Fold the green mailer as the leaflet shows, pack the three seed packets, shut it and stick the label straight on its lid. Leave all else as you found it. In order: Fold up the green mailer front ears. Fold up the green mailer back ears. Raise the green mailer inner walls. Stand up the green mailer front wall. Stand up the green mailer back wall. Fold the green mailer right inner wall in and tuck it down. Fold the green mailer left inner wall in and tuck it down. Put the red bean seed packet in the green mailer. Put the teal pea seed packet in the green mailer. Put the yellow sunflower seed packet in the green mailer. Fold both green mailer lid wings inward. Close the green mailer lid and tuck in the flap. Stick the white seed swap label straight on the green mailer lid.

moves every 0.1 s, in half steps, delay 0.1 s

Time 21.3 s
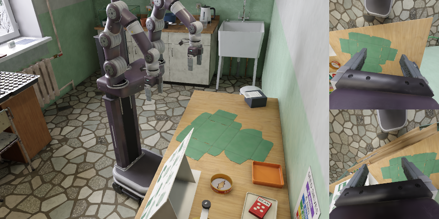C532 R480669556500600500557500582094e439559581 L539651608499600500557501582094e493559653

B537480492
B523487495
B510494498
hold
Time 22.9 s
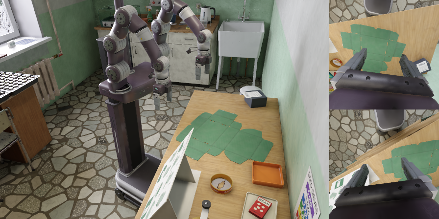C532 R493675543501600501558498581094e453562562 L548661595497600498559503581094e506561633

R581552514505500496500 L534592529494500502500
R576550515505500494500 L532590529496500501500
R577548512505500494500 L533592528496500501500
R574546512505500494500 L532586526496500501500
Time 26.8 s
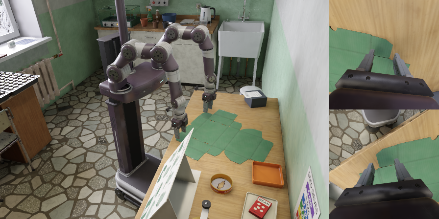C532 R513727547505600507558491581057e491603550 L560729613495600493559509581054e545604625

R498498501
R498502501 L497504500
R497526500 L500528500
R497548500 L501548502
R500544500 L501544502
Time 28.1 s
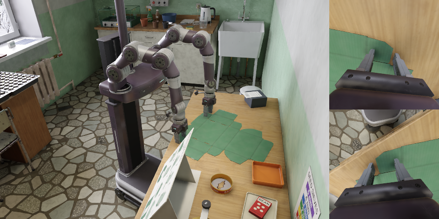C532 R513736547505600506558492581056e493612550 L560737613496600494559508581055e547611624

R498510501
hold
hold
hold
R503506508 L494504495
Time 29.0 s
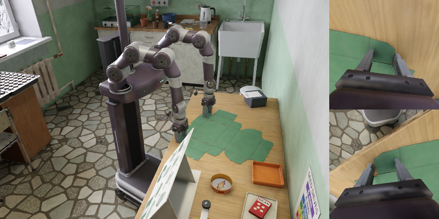C532 R514736548504600505558493581057e495611551 L559737612496600494559507581058e546611622

hold
hold
hold
hold
hold
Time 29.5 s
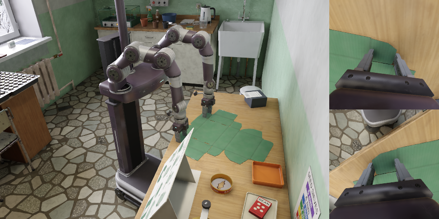C532 R514736549505600506558493581058e495611551 L558737611496600494558507581058e546611621

R505494504 L497494492
R506484505 L495484494
R509464508 L490466490
R514450515502500499507 L484452485497500502507
R520448523 L478448477
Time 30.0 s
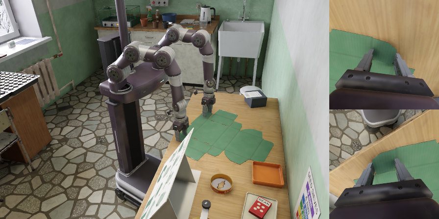C532 R515733549504600506558493581059e494608552 L558734610496600494559507581059e545608622

R522458526505500496500 L478458474496500505500
R506486505513500490500 L494490495488500511500
R488518481522500483500 L513520520478500517500
R484536472526500481500 L520538530474500519500
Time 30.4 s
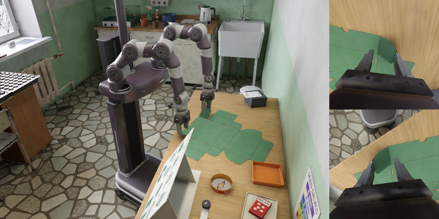C532 R517725552506599508558490580057e492602554 L556726608494599492559510580057e542601622

R485538476522500483500 L516538525476500515500
R494522495516500488500 L503522508483500510500
R505498514510500490500 L489498488490498507500
R509478518508500491500 L484478482492500506500
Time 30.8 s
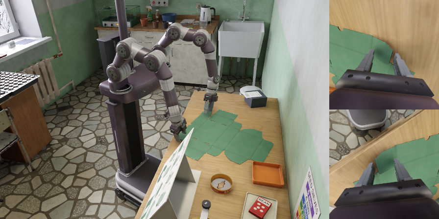C532 R514732548517595525556470577055e482612545 L559733612482595475556531577055e548612633

R509468518510500493500 L482466483490500507500
R513464520511500492500 L483464480489500508500
R515466524511500492500 L482466479489500508500
R518472527510500493500 L478472474492500506500
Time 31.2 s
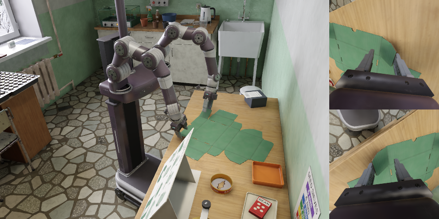C532 R517726552523592531554461575056e480609546 L556727608477592469554539575056e546608633

R520476530 L476476471492500503500
R520482530505500496500 L474484469495500504500
R520490530505500496491 L477490470495500504492
R520500530505500496500 L477500470495500504500
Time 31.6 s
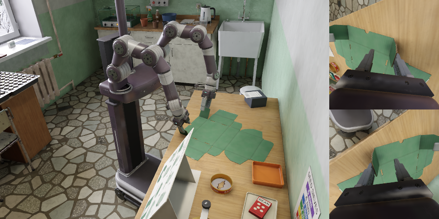C532 R521721558526590535553456573056e480606550 L552722602474590464553544573056e543605631

R520508530505500496486 L477508470497500502483
R520518530 L477516470
R519524528502500499494 L478522471497500500493
R515528526 L479528476
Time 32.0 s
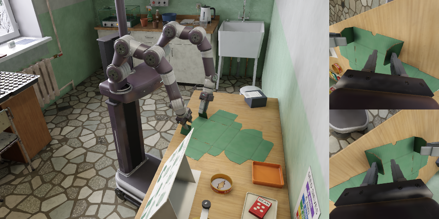C532 R526723564528588538552453572038e482609553 L547724595473589463552546572039e542607627

R511530522500500500500 L482530479
R509530516 L487530482
R507528510 L492530489
R504518505 L495518494
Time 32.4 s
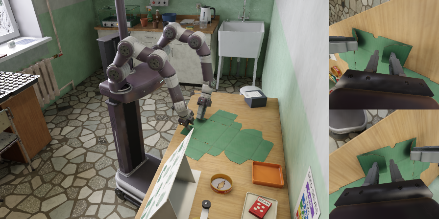C532 R529729569527588538552453572032e486616556 L544731591473588462552547572032e541613623

R498504501 L497502500
R495484496495500504500 L501484504505500496500
R489468488490500507500 L506468511510500493500
R482458476484500509500 L515458524514500489500
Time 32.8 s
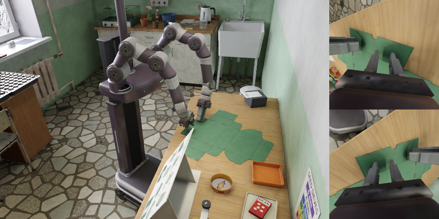C532 R530730569526589537553455572032e486616556 L544732591474589463552545572032e541613622

R473456468480498513500 L521456534519500486500
R469458458478500517500 L528458544522500483500
R467460450476500518500 L535460546525500484500
R481460444476500518500 L548460534524500485500
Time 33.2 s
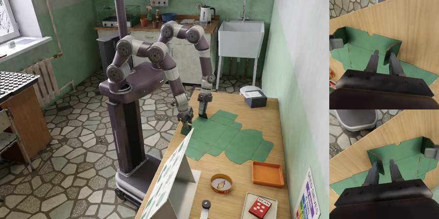C532 R525722563518595524556470577032e486604557 L548723597483595475556530577032e538602623

R503460440479500516506 L558460514521500484507
R528472431484500512500 L572470493516500488500
R547488422489500508513 L586486478511500492511
R556502421492500503500 L592500469505500494500
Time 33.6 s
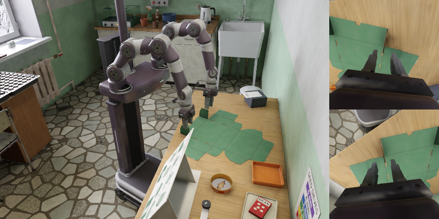C532 R526714550508599510558487580038e490596554 L561715601493599489558513580039e540594621

R560508423493500500504 L590506467502500493505
R562512426495500496500 L589510466500498493500
R560516427495500494500 L586514465497498492500
R560522427494500492500 L587520462495500494500
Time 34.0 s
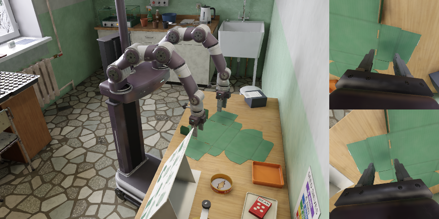C532 R539716534507600506558491581055e495604546 L581717593496600492558509581055e547602618

R561528432494500492500 L584528462494500492500
R555546444495500494500 L569546466494500492500
R544560459495500494500 L553560470495500494500
R523544478 L528542481496500495500
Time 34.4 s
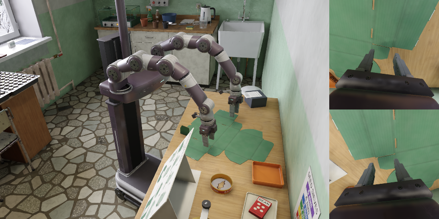C532 R552722519511599503558491581055e499619540 L598724585500599489559509580055e553617615

R507514492 L508512494
hold
hold
R497498500499500498500
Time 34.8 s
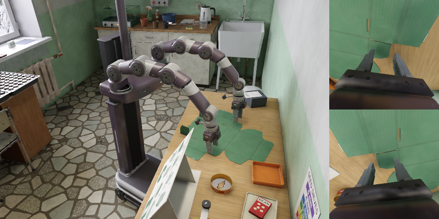C532 R555728517512599502558491581055e500626539 L602730583502599487559509580055e555625615

hold
L499500498
L499500498
hold
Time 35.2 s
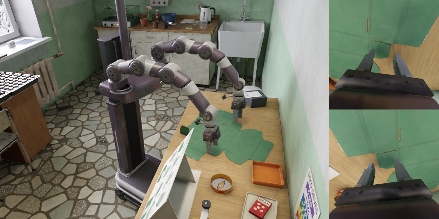C532 R555728516513599501558491581055e500626539 L602730583502599487559509580055e555625615

hold
R498520501 L499518498
R501540502 L500536497
R503540500 L501536494
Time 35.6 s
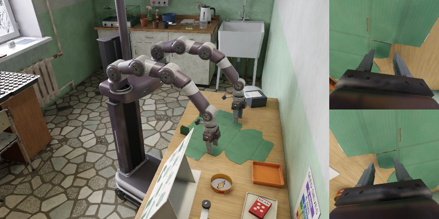C532 R555730516513599501558491581055e500628539 L602731583502599487559509580055e555627614

R501524502 L501522494
R502508506 L492510493
R505506514 L489500488
R508506517 L488500487
